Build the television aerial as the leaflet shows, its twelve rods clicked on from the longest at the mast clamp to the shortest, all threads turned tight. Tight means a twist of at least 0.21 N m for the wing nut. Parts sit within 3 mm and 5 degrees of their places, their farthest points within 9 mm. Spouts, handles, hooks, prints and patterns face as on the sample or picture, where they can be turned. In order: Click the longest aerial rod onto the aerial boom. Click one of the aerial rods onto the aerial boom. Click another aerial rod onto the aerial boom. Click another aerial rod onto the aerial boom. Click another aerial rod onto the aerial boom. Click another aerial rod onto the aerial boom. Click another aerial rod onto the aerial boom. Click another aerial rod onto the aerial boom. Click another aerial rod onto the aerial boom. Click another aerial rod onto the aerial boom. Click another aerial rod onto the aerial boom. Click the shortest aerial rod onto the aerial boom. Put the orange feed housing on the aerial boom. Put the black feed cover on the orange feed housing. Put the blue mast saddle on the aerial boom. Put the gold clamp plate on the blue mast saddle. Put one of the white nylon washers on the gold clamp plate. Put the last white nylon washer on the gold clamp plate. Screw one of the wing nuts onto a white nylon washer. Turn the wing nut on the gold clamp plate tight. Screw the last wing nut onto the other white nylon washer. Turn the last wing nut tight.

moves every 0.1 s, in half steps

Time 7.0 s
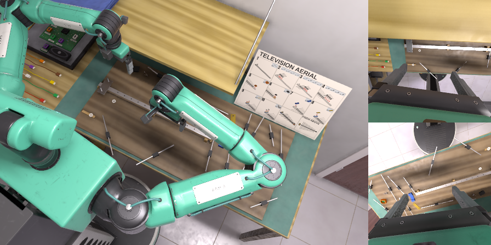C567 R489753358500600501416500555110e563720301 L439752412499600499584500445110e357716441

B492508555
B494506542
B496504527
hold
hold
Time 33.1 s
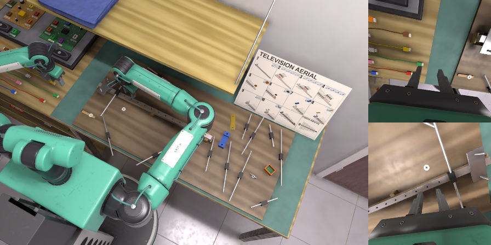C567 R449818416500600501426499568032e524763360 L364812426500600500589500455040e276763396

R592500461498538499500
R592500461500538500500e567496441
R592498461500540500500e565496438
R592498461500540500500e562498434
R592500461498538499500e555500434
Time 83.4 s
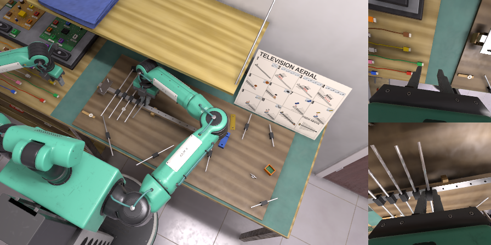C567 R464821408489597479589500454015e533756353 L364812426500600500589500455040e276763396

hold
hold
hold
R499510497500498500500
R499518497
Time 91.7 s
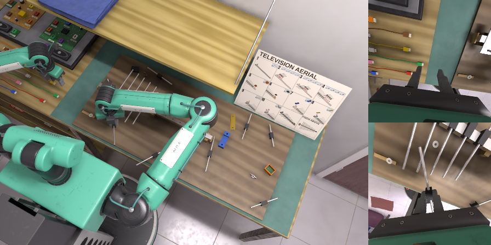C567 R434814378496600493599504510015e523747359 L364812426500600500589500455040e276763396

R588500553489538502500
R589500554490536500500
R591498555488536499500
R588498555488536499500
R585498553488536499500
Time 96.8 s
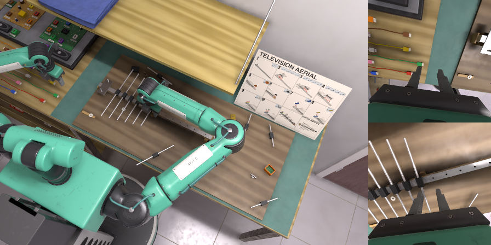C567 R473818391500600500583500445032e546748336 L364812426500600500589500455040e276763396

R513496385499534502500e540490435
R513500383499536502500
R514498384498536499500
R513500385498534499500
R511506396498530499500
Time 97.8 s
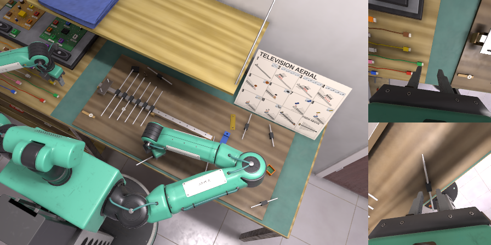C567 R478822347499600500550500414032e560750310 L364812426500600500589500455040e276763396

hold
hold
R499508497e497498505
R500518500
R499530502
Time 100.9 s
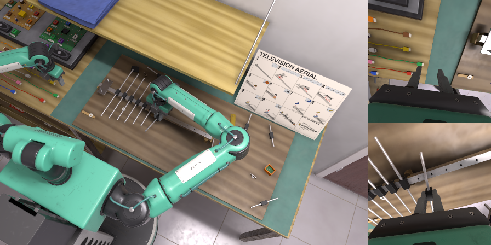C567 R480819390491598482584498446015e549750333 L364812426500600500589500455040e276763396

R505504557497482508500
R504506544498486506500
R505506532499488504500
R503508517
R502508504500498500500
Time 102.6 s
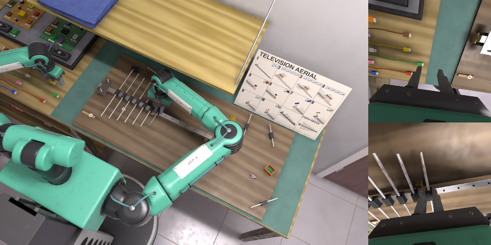C567 R480824398492598483589500455015e545754339 L364812426500600500589500455040e276762396

R499502494526500486500
R501504496525500488500
R502512497515500493500
R501520498
R503526499500500500500
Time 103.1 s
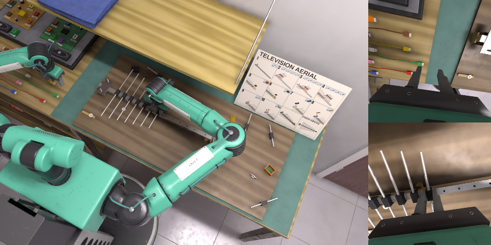C567 R479825398500600500589500455015e547752337 L364812425500600500589500455040e276762396

R503534499
hold
hold
R501520498
R501508498
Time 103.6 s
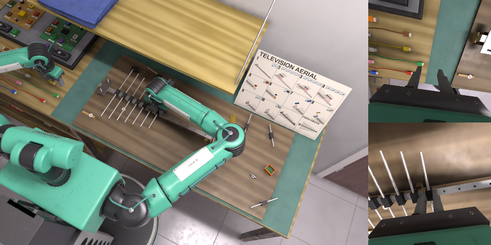C567 R480825398500600500589500455015e547752337 L364812425500600500589500455040e276762396

R501500498
R501492498
hold
hold
hold
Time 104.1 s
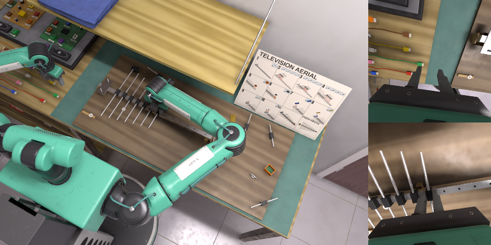C567 R480825398500600500589500455015e547752337 L364812426500600500589500455040e276763396

R501494498
R501496498
R499500497
R499506497502500501511
hold
hold
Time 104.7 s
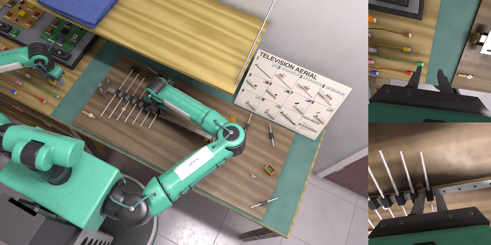C567 R479826398500600500589500455026e547752337 L364812426500600500589500455040e276762396

hold
R501498498
R502488497
R506476495
R521466480500498500500
R542464463500496500506
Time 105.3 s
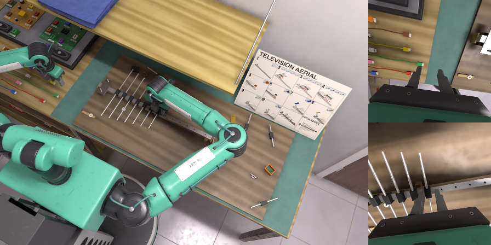C567 R481821397500600500590500456026e549750334 L364812426500600500589500455040e276762396

R566474446500494500500
R582488433500492500500e550496406
R587496429500492500500e545498400
R586498428500492500500 Le504500505
R586498428500492500500
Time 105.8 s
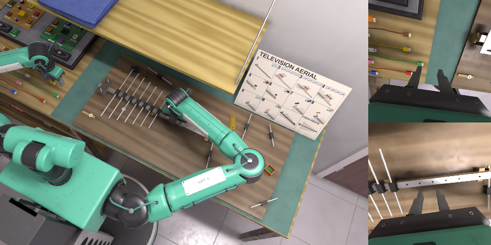C567 R502818380500600500592500462032e561749309 L364812426500600500589500455040e276763396

R589498427500492500500
R589502427498490499500
R586500428498490499500
R585498429500492500500
R584500431500492500500
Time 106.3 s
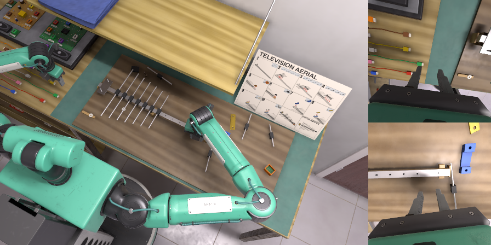C567 R525818362500600501595500469032e566754278 L364812426500600500589500455040e276763396

R577506437500492500500
R563512446
R540516467498498499500
R519518484498498499500
R506512495
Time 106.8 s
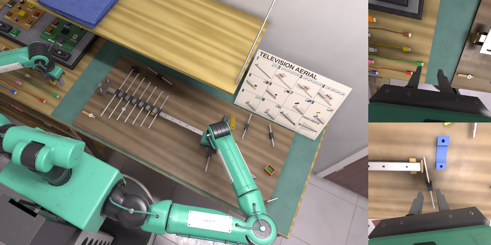C567 R539822350500600500596500474032e565758262 L364812426500600500589500455040e276763396

hold
hold
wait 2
R497498501
hold
hold
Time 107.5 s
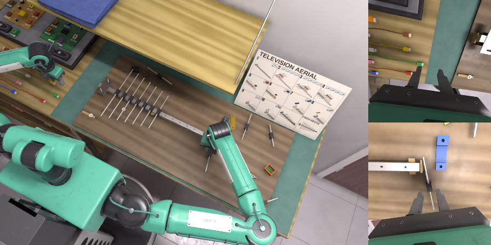C567 R539822350500600500596500474032e565758262 L364812426500600500589500455040e276763396

hold
R498506499
R498516499
R498530499
R498538499
R498538499
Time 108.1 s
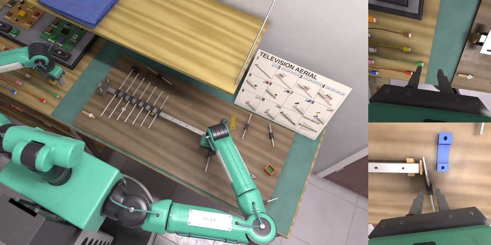C567 R539828351500600500596500474032e565760263 L364812426500600500589500455040e276763396

R498532499e500500510
R498522499
R498512499
hold
hold
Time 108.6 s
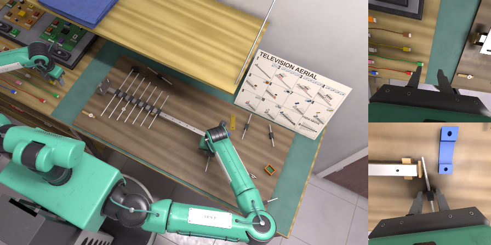C567 R539834351500600500596500474032e565760264 L364812426500600500589500455040e276763396

hold
R498498499500498500468
hold
hold
hold
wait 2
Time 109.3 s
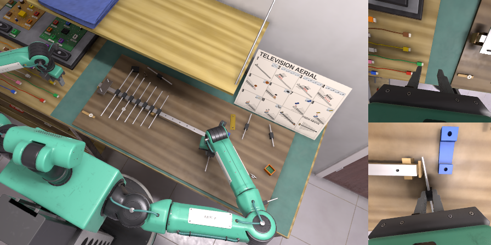C567 R539834351500600500597500474015e565760264 L364812426500600500589500455040e276763396

R498488499
R498476499
R498452499
R496434502
R484428513500502500500
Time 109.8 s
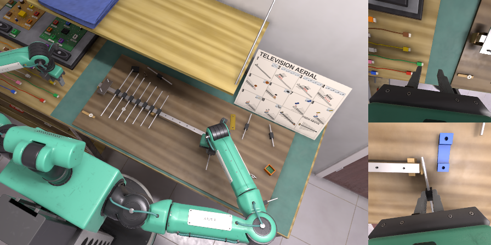C567 R539825351500600500597500474015e565758263 L364812426500600500589500455040e276763396

R466436528496504502500
R446460548493506503500e506470584
R428484562491508503500e502470613
R421498569489510505500e498476620
R419500568489510505500
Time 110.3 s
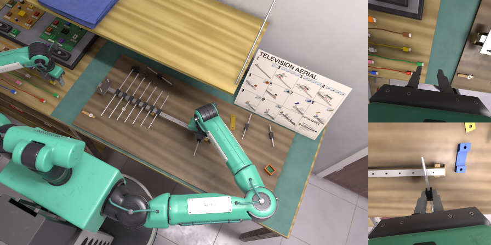C567 R524816364497600493595501468015e566752285 L364812426500600500589500455040e276763396

R420498567492510504500
R420496567492510504500
R422498565491508503500
R423500566491508503500e461488609
R428498562492508504500 Le502496504
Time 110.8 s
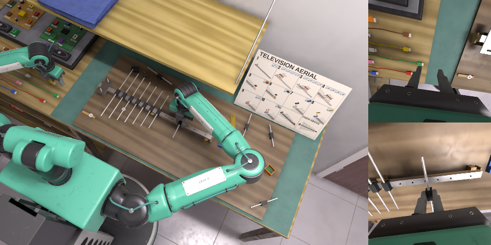C567 R503816382493598484592501460015e558749315 L364812426500600500589500455040e276763396

R436496555493508503500
R445500545493506503500
R455508537496506502500
R471516524497504501500
R486524510
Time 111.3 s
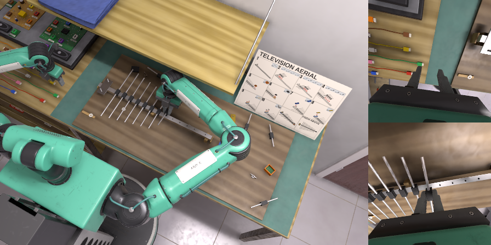C567 R489818394490597479589500455015e549749332 L364812426500600500589500455040e276762396

R496522502
R499514497
R499506497
hold
hold
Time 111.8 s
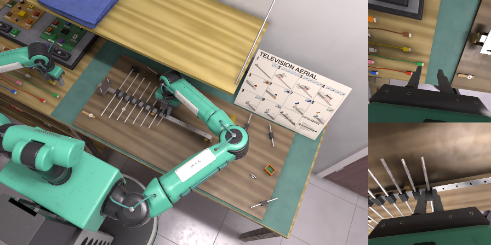C567 R488822395490597479589500455015e549751334 L364812426500600500589500455040e276762396

hold
hold
R502498497
R503498495
R503498495
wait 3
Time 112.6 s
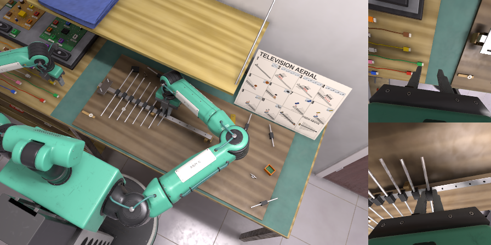C567 R489821395490597479589500455015e549751333 L364812426500600500589500455040e276762396

R500508500
R500516500499500502500
R497514493
R496506488503500499500
R496500488513500495500
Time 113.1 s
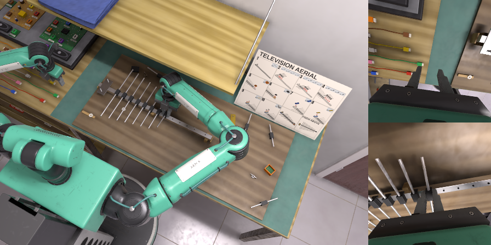C567 R488824394490598481589500455015e549752333 L364812426500600500589500455040e276762396

R498500492522500489500
R499502494526500486500
R501504496525500488500
R501512498515500493500
R501520498
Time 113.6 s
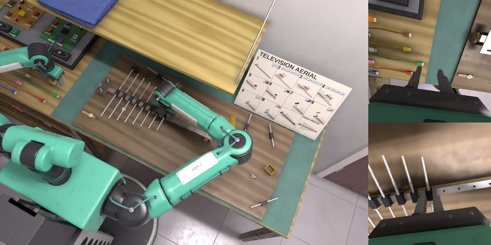C567 R488825394500600500590500455015e552750329 L364812425500600500589500455040e276762396

R503526499
R503532499500500500500
R503532499
R503530499
R503520499
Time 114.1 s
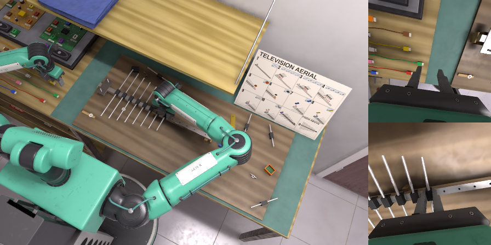C567 R488825394500600500589500455015e551750330 L364812425500600500589500455040e276762396

R503508499
R503498499
R501492498
R501490498
hold
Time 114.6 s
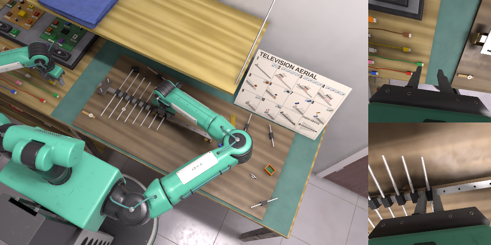C567 R488825394500600499589500455015e552750329 L364812426500600500589500455040e276763396

hold
hold
R501502498
R501506498502500501511
hold
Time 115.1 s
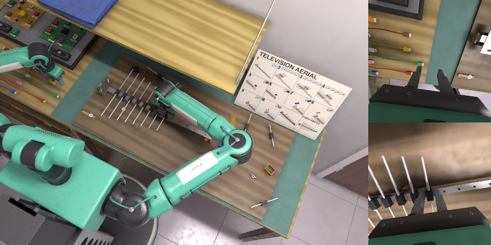C567 R488825394500600500589500455026e552750329 L364812426500600500589500455040e276762396

hold
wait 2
R499494497
R499488497
R499478497
R502472497
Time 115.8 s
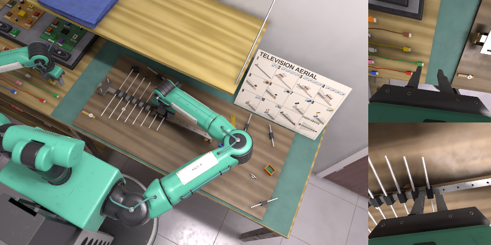C567 R488822394500600500589500455026e552749329 L364812426500600500589500455040e276762396

R502474497
R501482498
hold
R499496497
hold
hold
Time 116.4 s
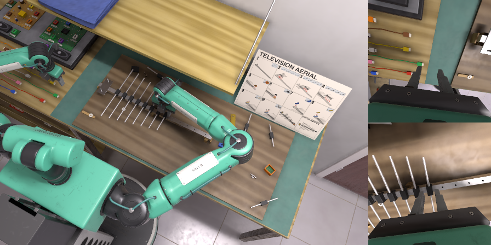C567 R488819394500600500589500455026e552748328 L364812426500600500589500455040e276762396

hold
Re502522501
Re508552498
Re508568498
R501500498e504566501
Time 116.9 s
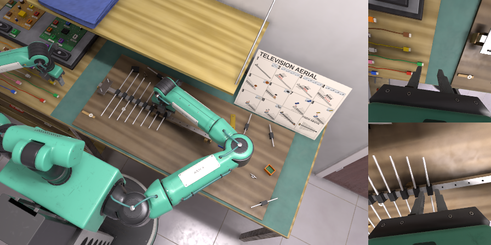C567 R488819394500600500589500455026e553756328 L364812426500600500589500455040e276763396

Re502570501 Le505500503
Re500570500
Re497568501
Re496550502 Le501496506
hold
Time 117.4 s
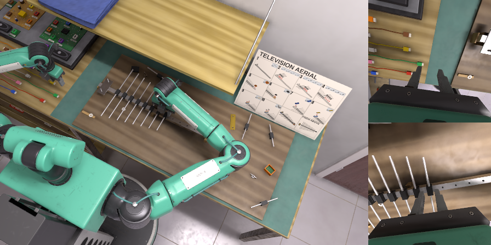C567 R488819394500600500589500455026e553773328 L364812426500600500589500455040e276763396

hold
hold
R499498502500496500500
R498498511500492500500
R497498522500484500500
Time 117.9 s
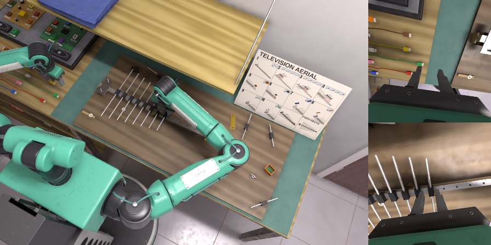C567 R488819396500600500591500459026e552773329 L364812426500600500589500455040e276762396

R496498534502476501500
R493500542502468501500
R492500548500464500506
R491498552500464500500
R493498553502464501500
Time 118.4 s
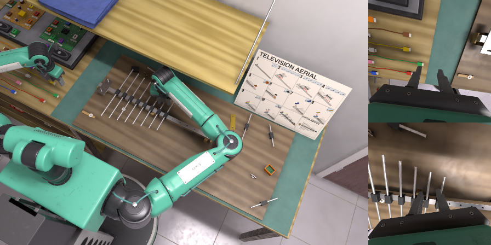C567 R485819409500600499599500488032e547772338 L364812426500600500589500455040e276762396

R494498552503462499500
R492498550501462498500
R491498552500462500500
R491498552502462501500
R494498552502464501500
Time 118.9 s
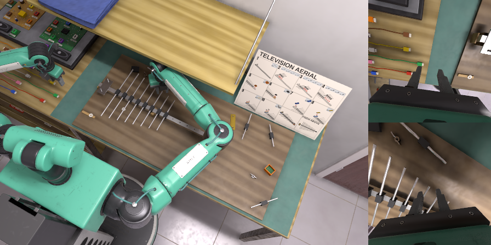C567 R483819423500600500597500523032e539771347 L364812426500600500589500455040e276762396

R494498552503464499500
R491498552503462499500
R491498552502462501500
R491498552500462500500
R492498550500462500500
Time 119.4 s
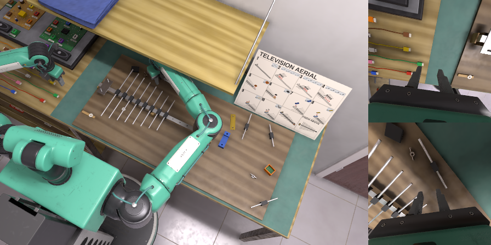C567 R481819438500600499584500555032e529770356 L364812426500600500589500455040e276762396

R492498550503464499500
R494502552503464499500
R494504544502466501500
R494506537500472500500
R497510525501482498500
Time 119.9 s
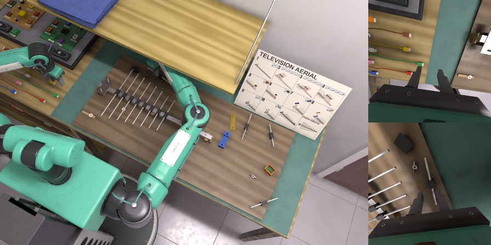C567 R479821450500600499564500577032e517769364 L364812426500600500589500455040e276762396

R498510513503488499500
R499506504
hold
hold
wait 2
R502506497
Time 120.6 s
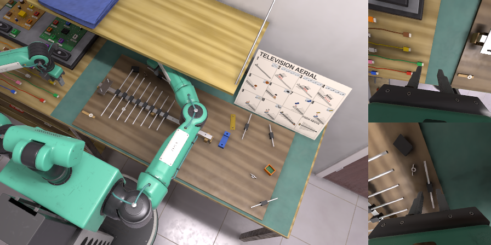C567 R479822452500600501561499579032e515769365 L364812426500600500589500455040e276762396

R502514497
R502528497
R502538497
R502538497
R502532497
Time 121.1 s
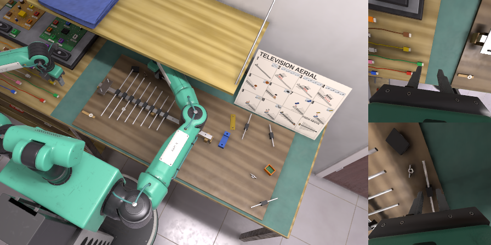C567 R479830451500600500561500579032e515773365 L364812426500600500589500455040e276762396

R501520498500500500500
R501512498
hold
hold
R501498496500500500468
hold
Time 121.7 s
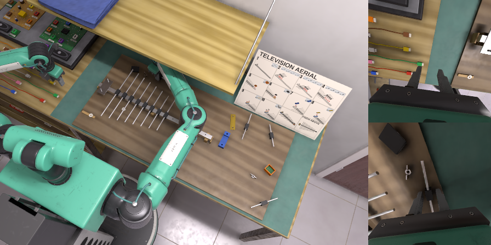C567 R479834451500600500561500579032e515775365 L364812426500600500589500455040e276762396

R499498497
hold
hold
hold
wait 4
R501486498
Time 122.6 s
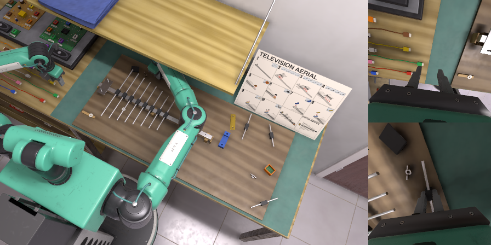C567 R479834452500600500561500579015e515775365 L364812426500600500589500455040e276762396

R502472497
R503450492500504500500
R504432483499510502500
R509432465496520502500
R516446448493530503500
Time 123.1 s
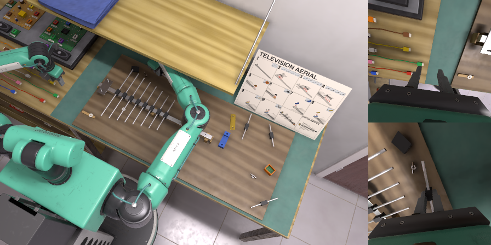C567 R480821448499600499567501574015e519769364 L364812426500600500589500455040e276762396

R519464440493536503500
R517480439492538502500
R516492441493538500500
R516496441493536500500
R517498439492536502500
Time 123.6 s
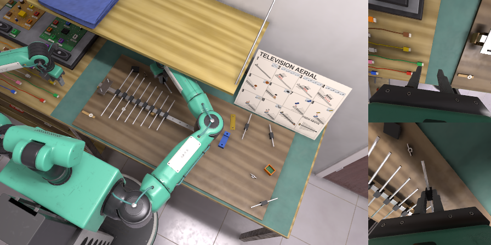C567 R484816433497600494588505547015e531768355 L364812426500600500589500455040e276762396

R519498440492538502500
R519500440493538500500
R516498441491536499500
R516498441491536499500
R516498441491536499500
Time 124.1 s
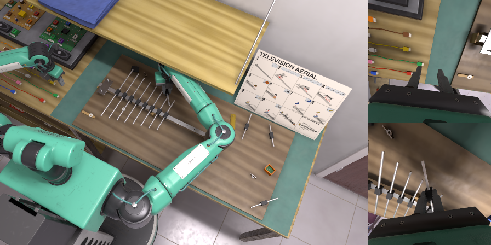C567 R489816418494599488599508514015e541770345 L364812426500600500589500455040e276762396

R517498439492536497500
R517498439492536497500
R516498441489536498500
R518498442489536498500
R516500445491534496500
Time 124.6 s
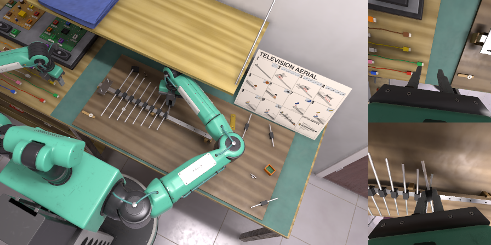C567 R493816402491598483598505480015e549771334 L364812426500600500589500455040e276762396

R515502450492530497500
R513506456492526497500
R512508462494524498500
R509514470495518497500
R506516477497512498500
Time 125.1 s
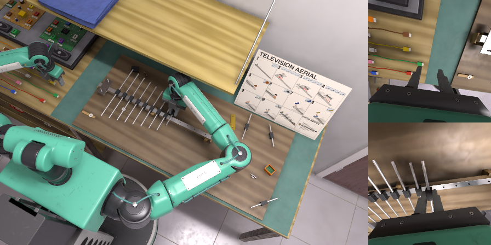C567 R497818392490597479591501457015e554772326 L364812426500600500589500455040e276762396

R503516488
R502514494
hold
hold
hold
hold
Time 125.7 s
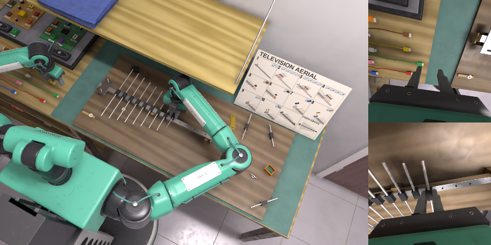C567 R497821390490597479589500455015e554773325 L364812426500600500589500455040e276762396

hold
R500500500
hold
R498498499
R499498497
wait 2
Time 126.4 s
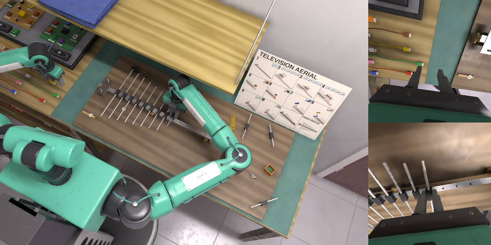C567 R497821391490597479589500455015e554774325 L364812426500600500589500455040e276762396

R501508498
R499516497
R497514493
R495504487503500499500
R496500488513500495500
